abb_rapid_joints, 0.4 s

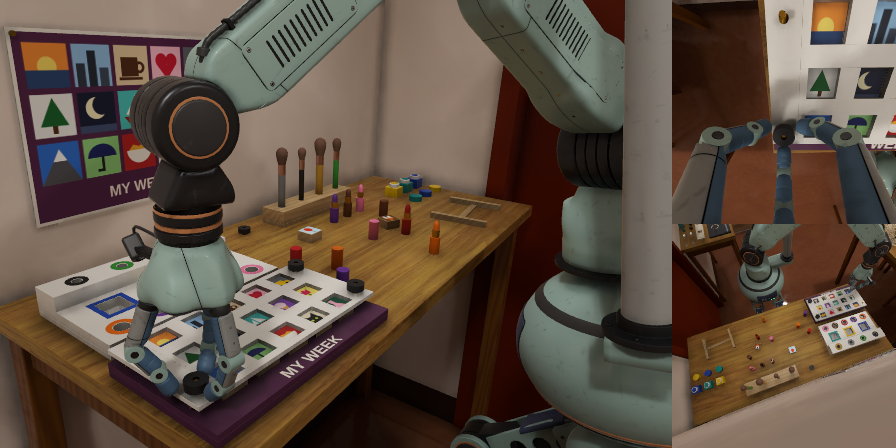R joints -62 40 85 -12 51 -169, 249 510 55, 0 1 -100, -54 -84 -1, 32, tips 0 -24 146, 21 12 147, -21 12 147. Torso joints 192. Base. Camera -95 795 370, 51 -79 -33, -83 -55 4
MoveAbsJ [-61.8,39.7,84.5,-11.6,50.6,-168.7], vmax, fine, tool0;
g_MoveTo 32.5;
Set_thumb [0.0,-24.4,146.2];
Set_index [21.1,12.3,146.9];
Set_middle [-20.7,11.9,146.7];
Set_torso [192.3];
Set_base [0.0,0.0,0.0];

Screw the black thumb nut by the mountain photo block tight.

MoveAbsJ [-61.7,39.5,84.8,-11.7,50.5,-168.6], vmax, fine, tool0;
g_MoveTo 8.1;
Set_thumb [0.0,-15.8,147.0];
Set_index [13.3,7.6,147.0];
Set_middle [-13.5,8.3,146.8];
